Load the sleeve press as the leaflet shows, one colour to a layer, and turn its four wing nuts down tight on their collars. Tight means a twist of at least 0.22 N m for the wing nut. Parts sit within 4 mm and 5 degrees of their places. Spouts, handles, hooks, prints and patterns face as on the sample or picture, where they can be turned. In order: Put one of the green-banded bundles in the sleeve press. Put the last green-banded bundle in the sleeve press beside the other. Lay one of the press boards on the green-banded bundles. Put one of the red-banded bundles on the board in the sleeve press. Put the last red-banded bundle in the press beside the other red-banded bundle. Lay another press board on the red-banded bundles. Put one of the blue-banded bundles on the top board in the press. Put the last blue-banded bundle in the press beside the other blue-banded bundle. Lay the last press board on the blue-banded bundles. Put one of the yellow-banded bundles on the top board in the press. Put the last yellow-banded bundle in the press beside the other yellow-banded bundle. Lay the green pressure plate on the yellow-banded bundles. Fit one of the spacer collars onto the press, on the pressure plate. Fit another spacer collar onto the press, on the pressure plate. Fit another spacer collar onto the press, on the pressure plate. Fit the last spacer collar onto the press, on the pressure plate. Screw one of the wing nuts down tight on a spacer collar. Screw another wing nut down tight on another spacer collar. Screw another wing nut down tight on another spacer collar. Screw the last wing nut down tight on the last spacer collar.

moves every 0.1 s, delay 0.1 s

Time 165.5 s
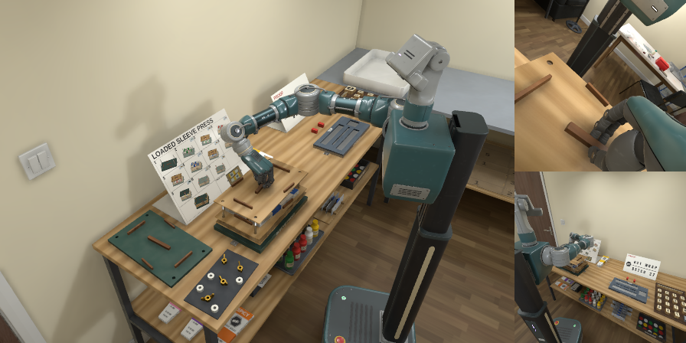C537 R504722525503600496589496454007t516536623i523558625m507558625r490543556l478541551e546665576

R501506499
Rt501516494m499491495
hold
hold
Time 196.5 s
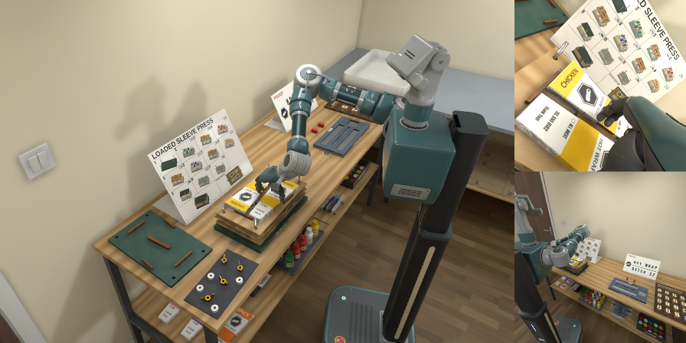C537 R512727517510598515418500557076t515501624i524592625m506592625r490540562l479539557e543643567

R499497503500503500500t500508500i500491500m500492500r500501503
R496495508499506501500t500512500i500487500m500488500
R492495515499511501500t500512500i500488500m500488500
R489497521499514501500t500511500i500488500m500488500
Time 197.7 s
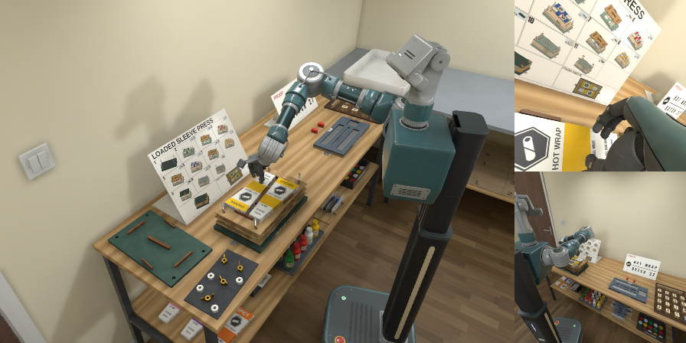C537 R499725540511599505461500592031t515524624i524570625m506570625r490540566l479539559e548645577

R487499526500519502500i500501500
R487498525500519502500
R486497525500518502500
R486498525500518502500
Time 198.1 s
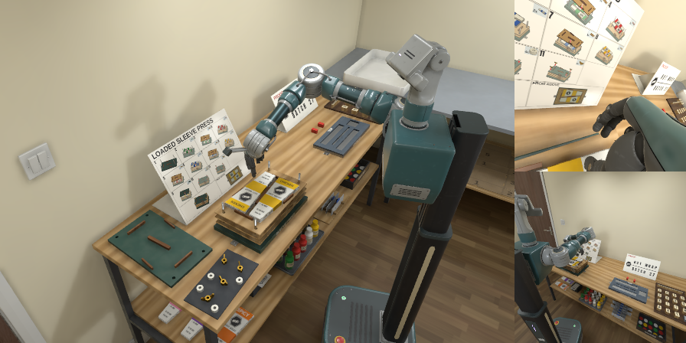C537 R493724551509600501487500599034t515522624i524571625m506571625r490540566l479539560e548647578

R487498526500518503500
R487498526500518503500
R487498525501518502500
R487498525501519502500
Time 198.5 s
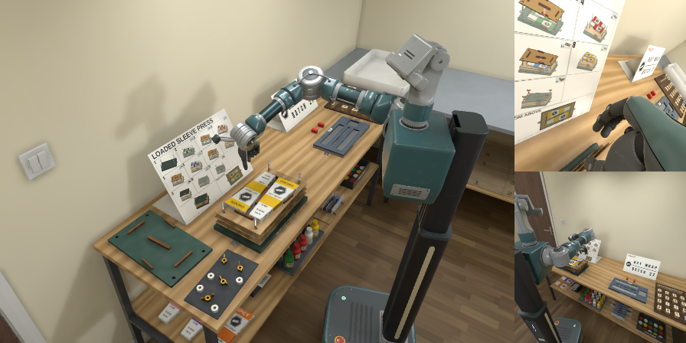C537 R487724562506600499512500599034t515522624i524571625m506571625r490540566l479539560e547650578

R487498525501519502500
R487498525501518503500
R488498523501517503500
R489498521501515502500
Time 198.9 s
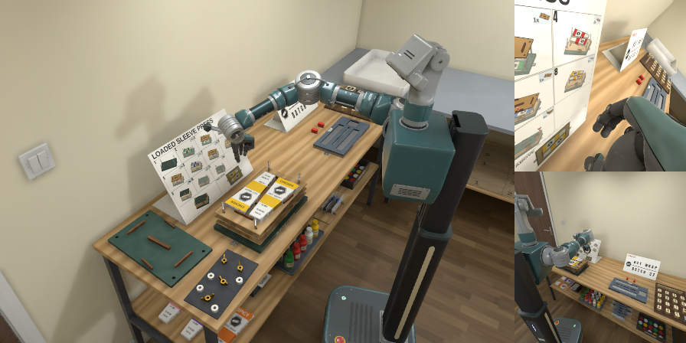C537 R481723573503600499538500593034t515522624i524571625m506571625r490540566l479539560e545653574

R492499516501512501500
R495501510501508501500
R499501504
hold
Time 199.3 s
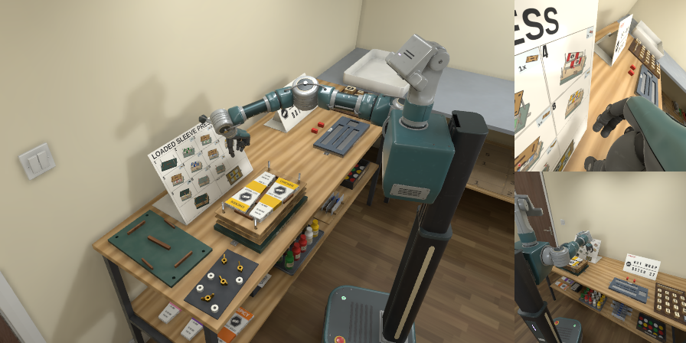C537 R477724579502600499552500586034t515522624i524571625m506571625r490540566l479539560e543656571

hold
R501499499
B500501500
B502505500
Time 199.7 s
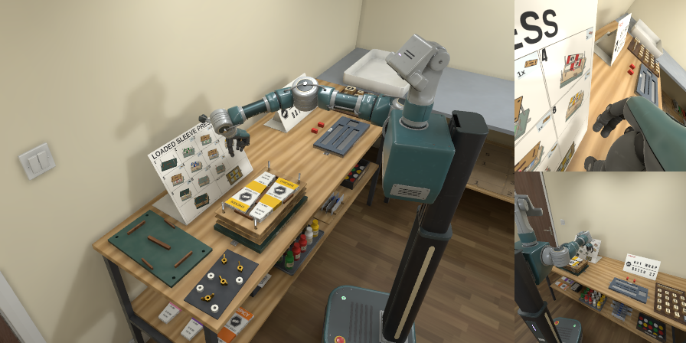C537 R477724579501600499551500586034t515522624i524571625m506571625r490540566l479539560e543656571

B505512500
B508521500
B511530500
B515539499
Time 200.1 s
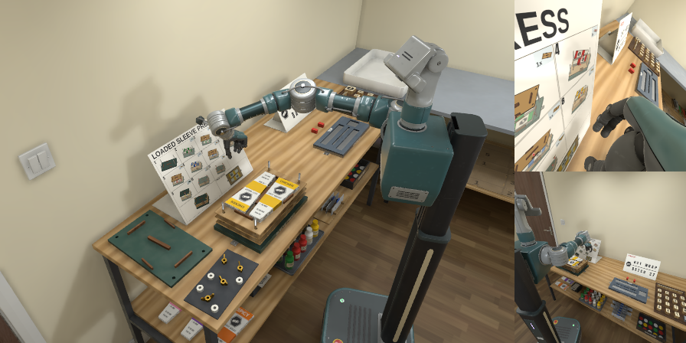C537 R473724573501600499551500586034t515522624i524571625m506571625r490540566l479539560e539656564

B518546499
B520553499
B522558500
B524563499
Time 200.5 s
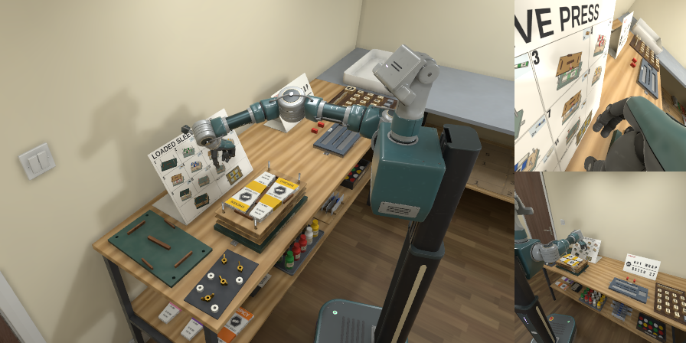C537 R460724555501600499552500586034t515522624i524571625m506571625r490540566l479539560e526656546

B525566499
B526568499
B526569499
B526569499
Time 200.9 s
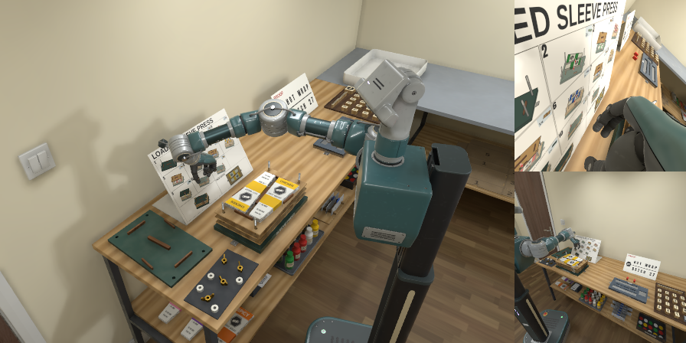C537 R444724531501600499552500586034t515522624i524571625m506571625r490540566l479539560e510656522

B525568499
B525565499
B524561499
B522556499
